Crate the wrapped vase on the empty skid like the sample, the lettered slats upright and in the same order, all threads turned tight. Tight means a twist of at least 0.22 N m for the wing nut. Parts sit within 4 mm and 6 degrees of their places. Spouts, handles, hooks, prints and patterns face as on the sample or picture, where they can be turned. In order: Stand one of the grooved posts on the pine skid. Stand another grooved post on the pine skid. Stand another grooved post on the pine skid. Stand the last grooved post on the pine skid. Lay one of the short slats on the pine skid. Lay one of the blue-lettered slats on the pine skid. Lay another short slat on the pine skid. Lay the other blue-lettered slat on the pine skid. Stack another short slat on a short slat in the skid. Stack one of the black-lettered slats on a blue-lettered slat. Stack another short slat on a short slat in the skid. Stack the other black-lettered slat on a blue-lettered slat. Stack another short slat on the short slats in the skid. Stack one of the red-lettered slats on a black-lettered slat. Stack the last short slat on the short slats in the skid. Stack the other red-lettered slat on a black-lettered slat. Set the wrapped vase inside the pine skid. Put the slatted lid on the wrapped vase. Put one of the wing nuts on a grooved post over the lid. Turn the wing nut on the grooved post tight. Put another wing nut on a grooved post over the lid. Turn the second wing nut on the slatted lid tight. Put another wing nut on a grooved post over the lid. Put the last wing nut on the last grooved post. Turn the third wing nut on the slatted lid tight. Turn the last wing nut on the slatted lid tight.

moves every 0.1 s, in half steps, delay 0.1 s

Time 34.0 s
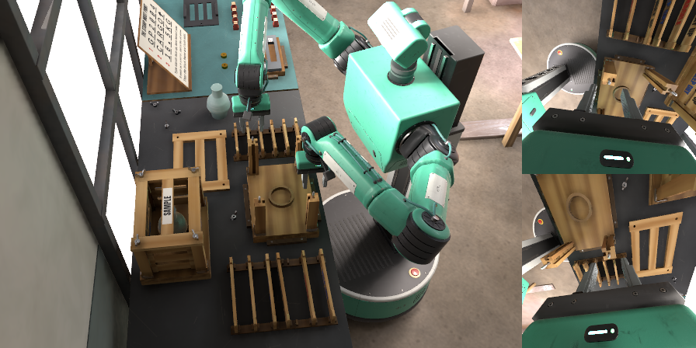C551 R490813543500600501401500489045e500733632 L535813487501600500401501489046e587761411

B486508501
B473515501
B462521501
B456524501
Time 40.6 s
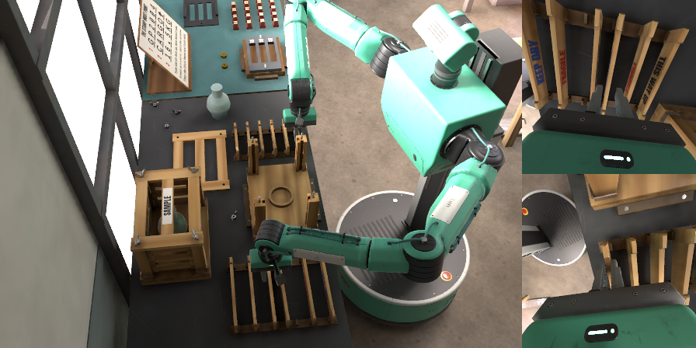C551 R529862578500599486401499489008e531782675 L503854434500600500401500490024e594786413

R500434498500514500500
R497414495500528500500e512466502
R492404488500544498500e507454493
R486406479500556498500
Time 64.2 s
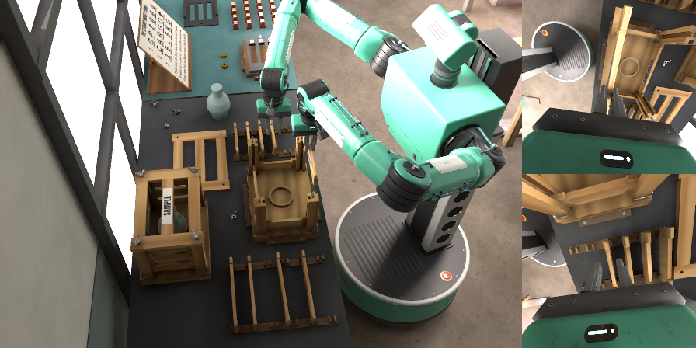C551 R507852577502599486400500491028e529775671 L532811519500600500401500490008e581752439

L502504498
hold
hold
hold
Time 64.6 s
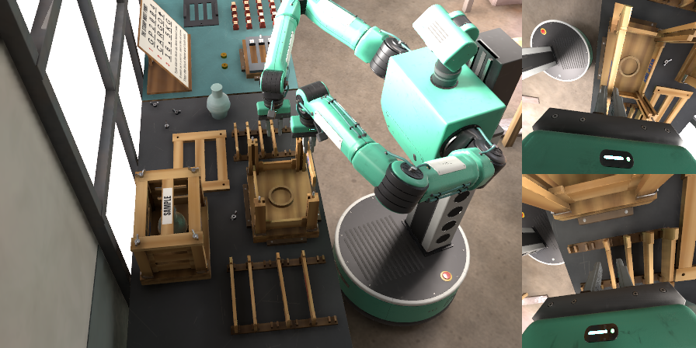C551 R507853577502599486401500489028e529777672 L532812519500600500401500490008e580753440

L502500498
L503500496
R503496495 L505500495
hold
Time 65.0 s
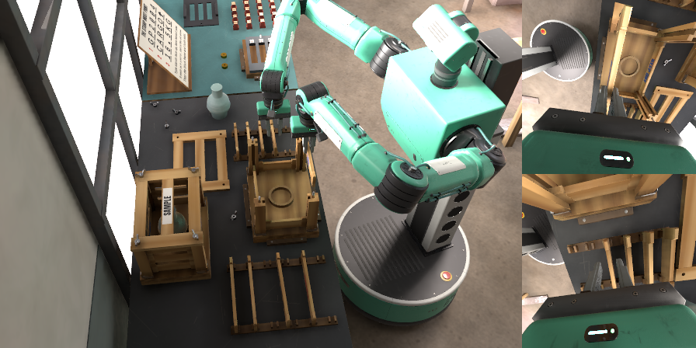C551 R507853576502599486401500489028e529776671 L532812519500600500401500490008e580753440

hold
L502500498
hold
hold
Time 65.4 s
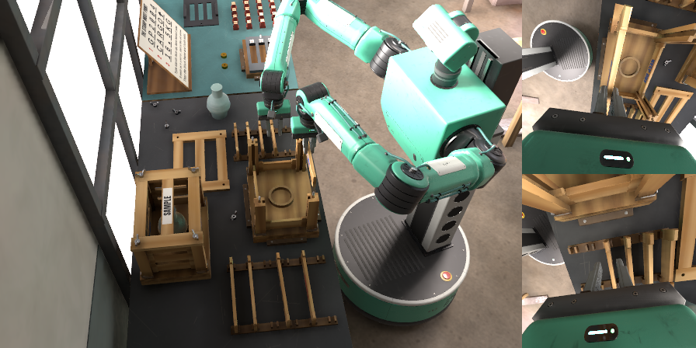C551 R507853576502599486401500489028e529776671 L532813519500600500401500490008e580754439

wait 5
L502496500
hold
L504496499
hold
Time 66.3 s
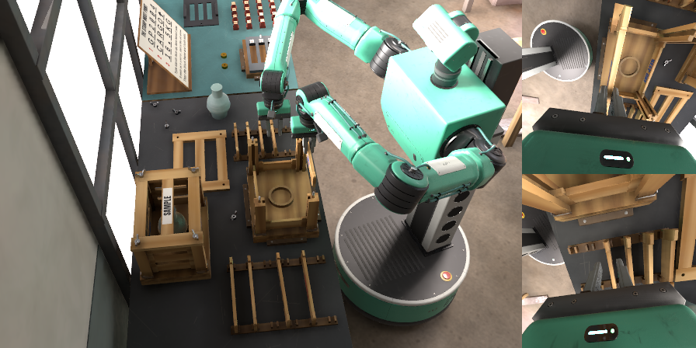C551 R507853576502599486401500489028e529776671 L532812519500600500401500490008e580753439

hold
hold
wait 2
L502514500
L500528500
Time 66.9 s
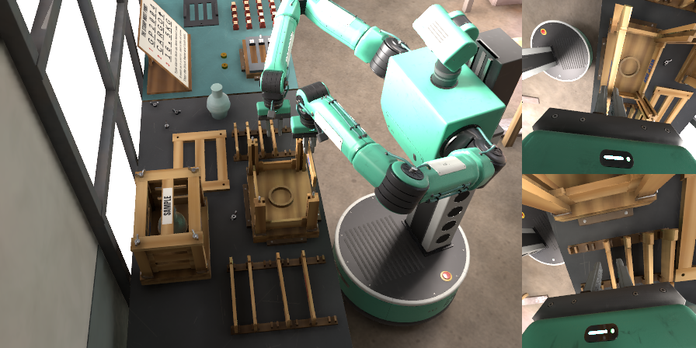C551 R507853576502599486401500489028e529776671 L532812519500600500401500490008e580753439

L500534498
L500530498500500500500
R502498498 L502524498e493508503
L504516499
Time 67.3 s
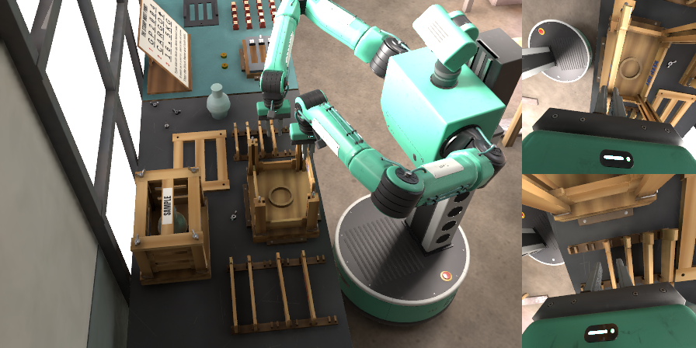C551 R507853576502599486401500489028e529776671 L532821519501600500401501490008e578757439

L504510499
L502508498
L502504498
hold
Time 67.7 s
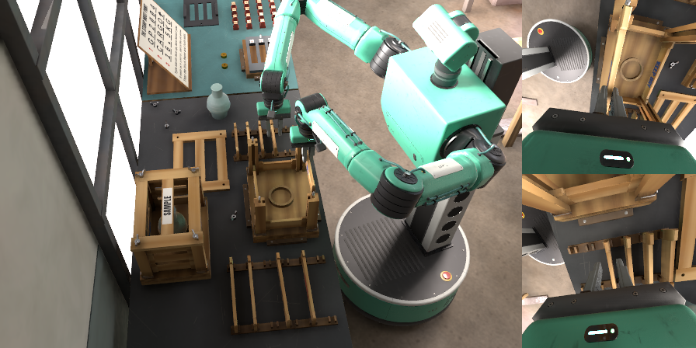C551 R507853576502599486401500489028e529776671 L532823519501600500401501490008e578758439

hold
L502518498
L502542498
L502562498
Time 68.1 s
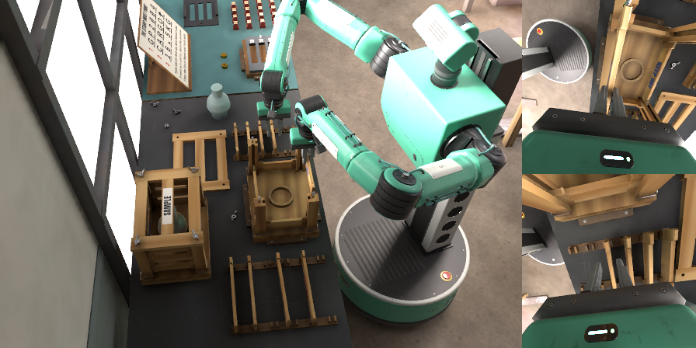C551 R507853576502599486401500489028e529776671 L532827519500600500401500490008e577760439

L502574498e484534501
L502580500e483536503
R502500500 L502578500e484538501
R502512498 L502574498e483540503
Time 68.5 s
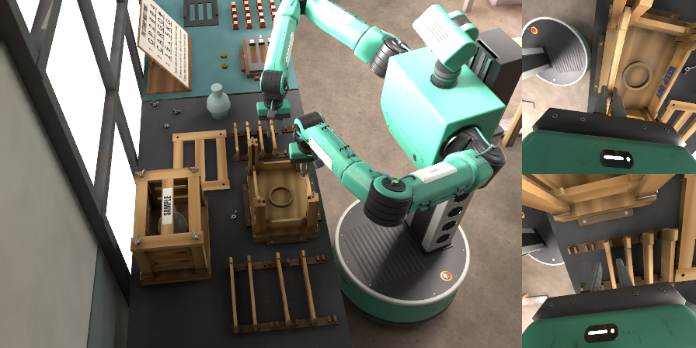C551 R507853576502599486401500489028e529776671 L532843519501600500401501490008e574766439

R502528498 L502566498e485536503
R502538498 L502548498
R502540498 L502532498
R504534499 L502522498
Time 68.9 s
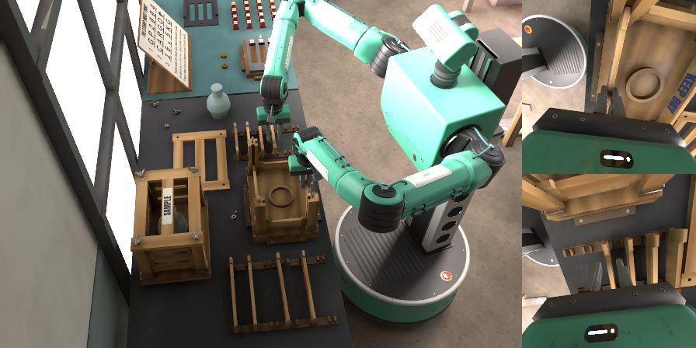C551 R507860576502599486401500489028e528778670 L532856519501600500401501490008e571773439

R502522498 L504516499
R502510500 L504508499
Re498494498
hold
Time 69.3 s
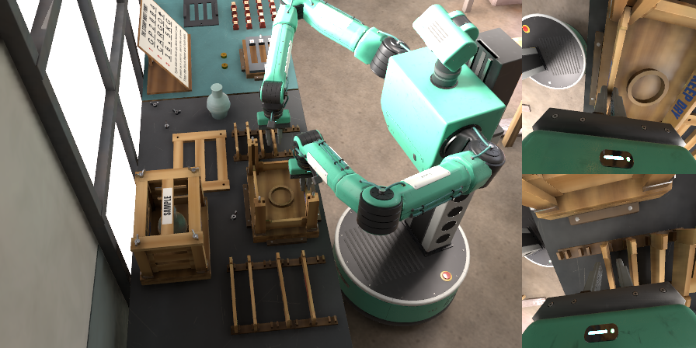C551 R507864576502599486401500489028e527780669 L532859519500600500401500490008e571775439

hold
R502498498
R502498498500500500472 L502500498500500500516
hold
hold
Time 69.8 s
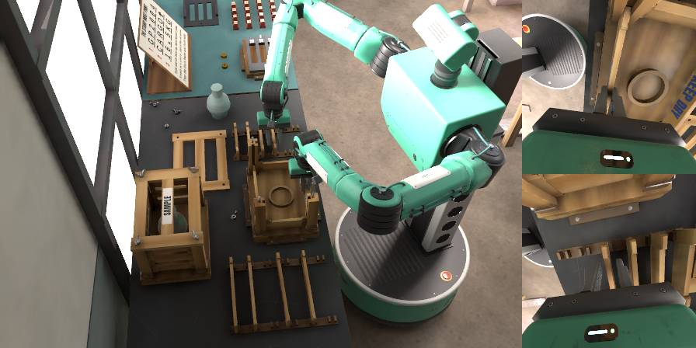C551 R507864576502599486401500489015e527779669 L532859519500600500401500490024e571776439

hold
hold
hold
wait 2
R502476498 L502474500
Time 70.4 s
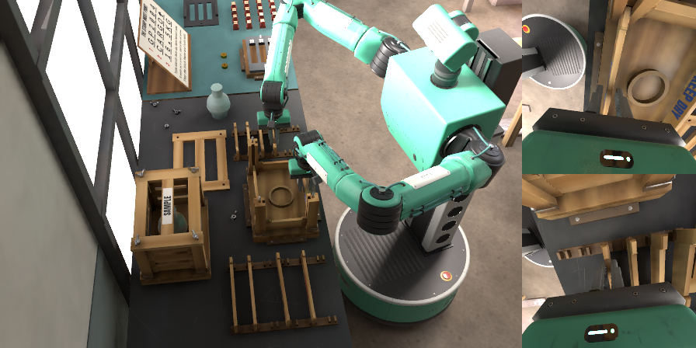C551 R507864576502599486401500489008e527779669 L532859519500600500401500490024e571775439

R502452498500504502500 L502448498
R501424494500522502500 L503420496e515458499
R500404488500542500500 L500400492498500500500e518450500
R498402479502556498500 L488396477e524454493
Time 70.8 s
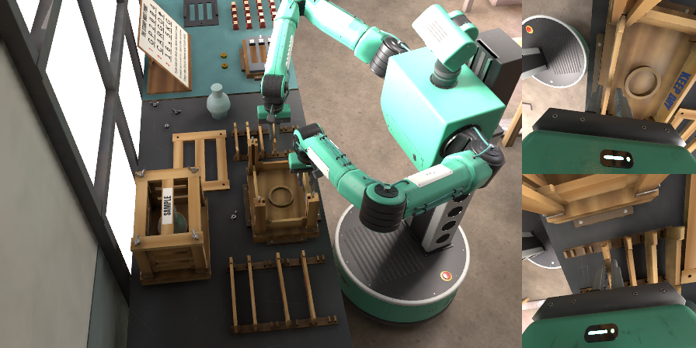C551 R507852575499599486400499501008e529774671 L532846518500600499401500490024e574767439

R496412471502566498500 L476406456498500500506e528464485
R494422462500570500500 L462428435496498499500e527478479
R495430456500572502500 L455450421e523492476
R494436452500572500500 L449470412498500500500e520504473
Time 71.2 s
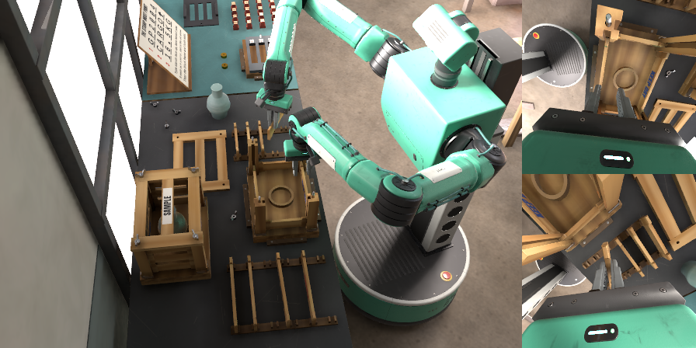C551 R506833569493599488413500549008e528763664 L525828508501600497401501489030e580761434

R494438448500570500500 L446484405496500501500e515512477
R493440445500570500500e492440431 L445494403496500501500e510516482
R494440442500570500500 L442494404496500501500e505514487
R495442438500566500500 L444494405496500501500e500514492
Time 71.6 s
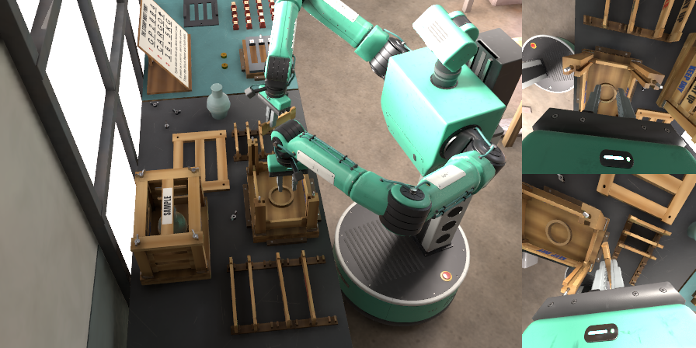C551 R504822559488599492445500583008e527754654 L514825490501600496401501489030e583763430

R496448440500558500500 L444496407496500501500e496514497
R496464452500542502500 L444496407496500501500e491516502
R498482469500524502500 L444494407496500501500e486514507
R501492486500510500500 L443494409496500501500
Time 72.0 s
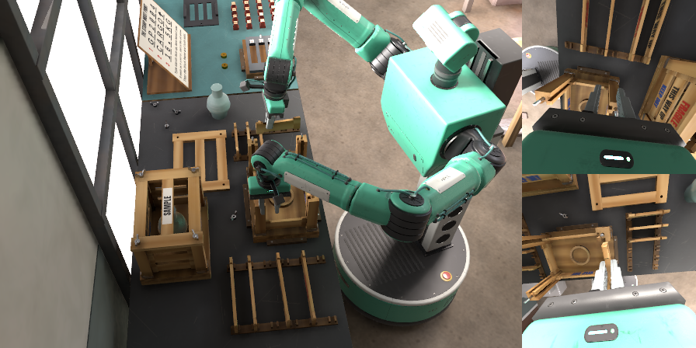C551 R502811546486599498484500599008e527743638 L501824468501600493401501489030e583766429

R501496496500504500500 L443494409496500501500
L443498409494500501500
L443504409
L446524413496500501500e457532538
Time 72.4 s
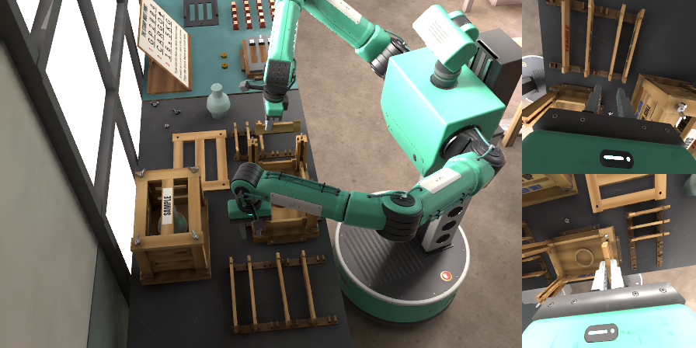C551 R502811544486599499490500599008e527742635 L488823448502600490401501489030e579769432

L453546423496500501500e457540540
L465572444496500501500e463552533
L475592462496500501500
L488598481
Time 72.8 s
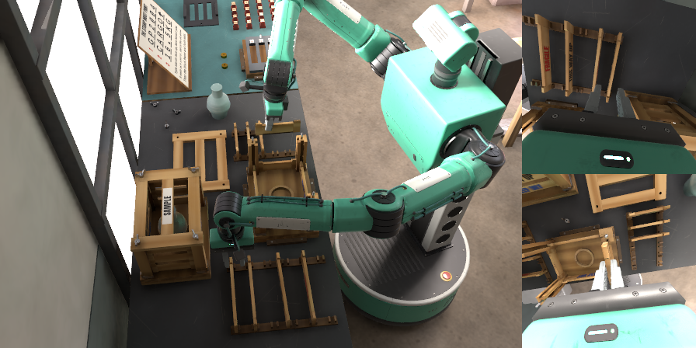C551 R502811544486599499490500599008e527742635 L478833431502599488401501489030e571778438

L497590495498500502500
L502568500
L504544503498500502500
L504518503
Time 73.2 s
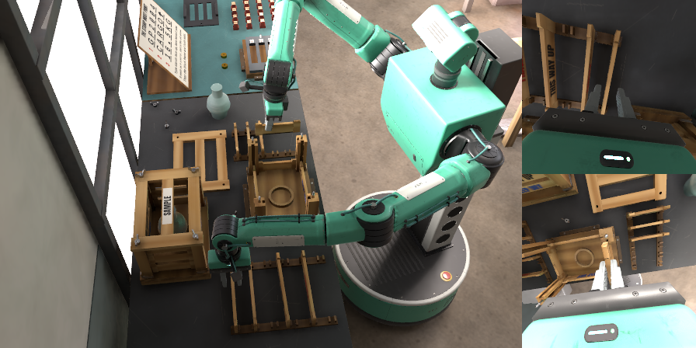C551 R502811544486599499490500599008e527742636 L476852428502599487401501489030e568788439

L502504500
L502498500
hold
hold
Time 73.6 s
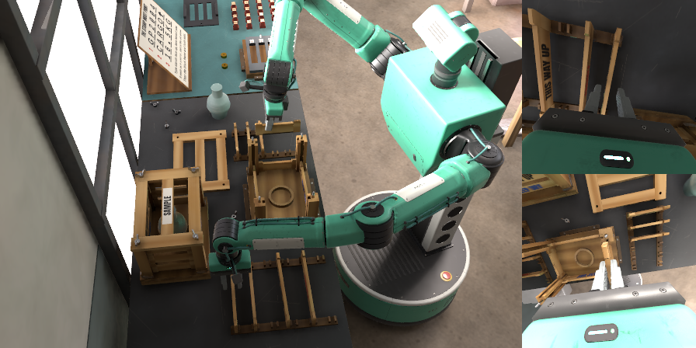C551 R502811544486599499490500599008e527742636 L476855428502599486401500489030e568790438

hold
R502498502
R504498503 L504496503
hold
hold
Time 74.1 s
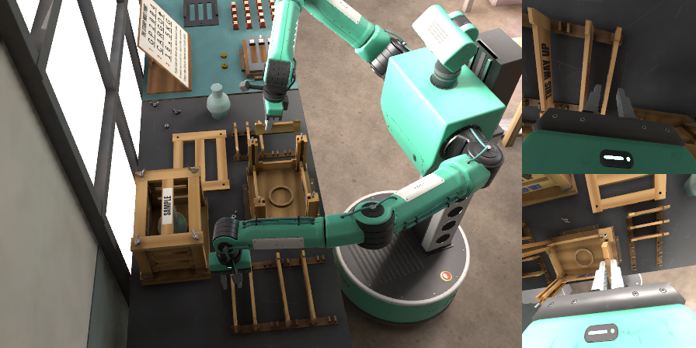C551 R502811544486599499490500599008e527742636 L476855428502599486401500489030e568790438

hold
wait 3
R502514500
R500530500
R500536500
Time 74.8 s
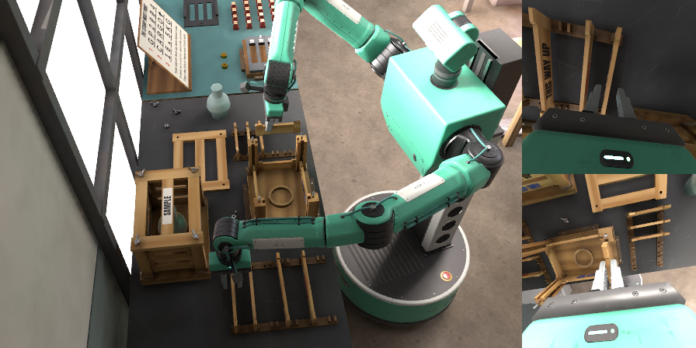C551 R502813544486599499489500599008e527742636 L476855428502599486401500489030e568790438

R502532500
R502524500
R502516500
R504512501
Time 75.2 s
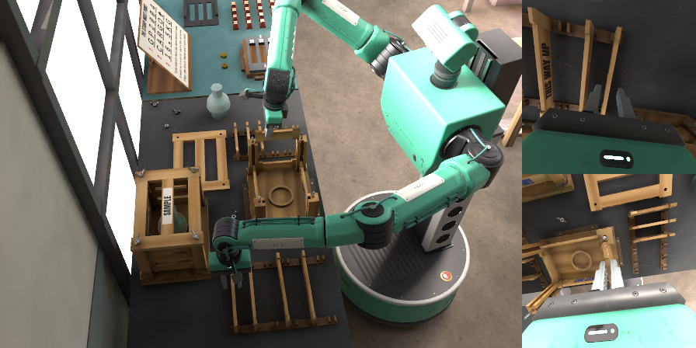C551 R502820544486599499490500599008e524745635 L476855428502599486401500489030e569790438

R504510501
R502504500
hold
hold
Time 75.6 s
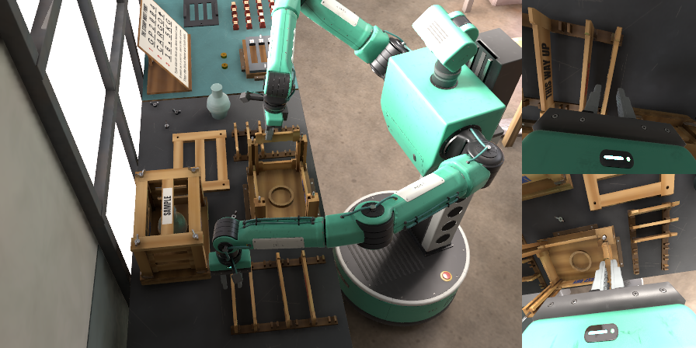C551 R502822544486599498490500599008e524746635 L476855428502599486401500489030e569790438

hold
R502516500
R502536500
R502556500
R502568500e483522482 L502502500
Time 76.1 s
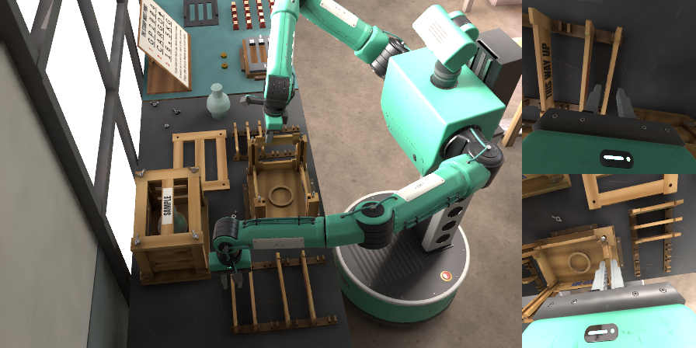C551 R502829544486599499490500599008e522749634 L476855428502599486401500489030e568790438

R502566502 L504514501e494506509
R502554502 L504526499
R504538501 L504534499
R504528501 L504542501
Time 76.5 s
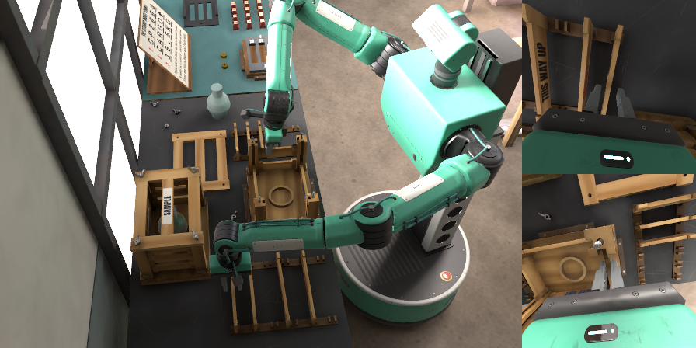C551 R502842544486599498490500599008e519753631 L476860428502599486401500489030e568792439

R502520500 L502534498
R502514500 L502522500
R502506500 L504508501
hold
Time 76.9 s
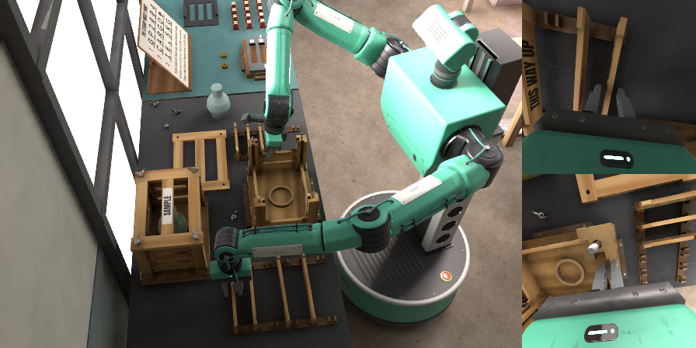C551 R502845544486599498490500599008e518754631 L476866428502599486401500489030e568795439

L502498500
R502504500500500500516 L502498502500500500470
hold
R502502500
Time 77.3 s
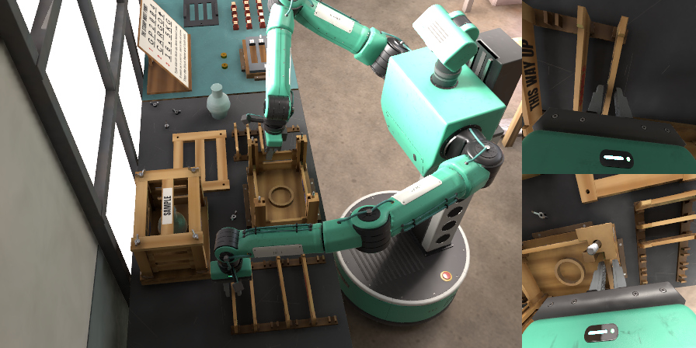C551 R502846544486599498490500599024e518754630 L476866428502599486401500489008e568795439

hold
hold
hold
hold
R502476500 L504478501
